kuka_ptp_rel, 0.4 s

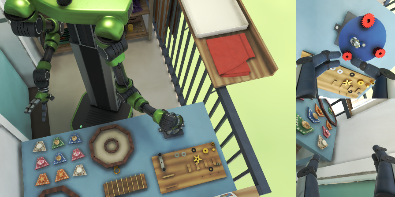R joints -10 -45 138 7 -49 12, 391 -169 153, 99 7 -14, 16 -26 95, 126, tips 0 -75 146, 12 74 147, -12 74 147. L joints 60 8 110 -41 -106 -114, 232 616 101, 0 -1 -100, -78 62 -1, 21, tips 0 19 129, 12 -19 131, -12 -19 131. Torso joints 683. Base. Camera 851 585 1674, -44 -9 -89, -27 96 3

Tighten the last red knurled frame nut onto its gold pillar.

L: PTP_REL {A1 0.09, A2 -0.34, A3 0.36, A4 -1.87, A5 -3.77, A6 6.00}
L: GRIP(21.4)
